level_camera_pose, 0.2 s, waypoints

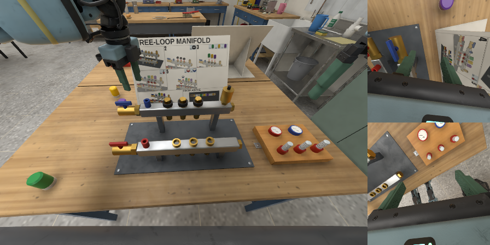R 328 148 194, -1 100 0, 96 1 -29, 110. L -178 227 386, -1 100 -1, 31 1 95, 56. Base. Head 0 49. Camera 408, 0 75 66, 100 0 0
R582537298499600500596501471110 L456557347499600499531501595056 B500500500 E500500

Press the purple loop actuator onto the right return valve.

L439569356499600500531501595056 B500499500
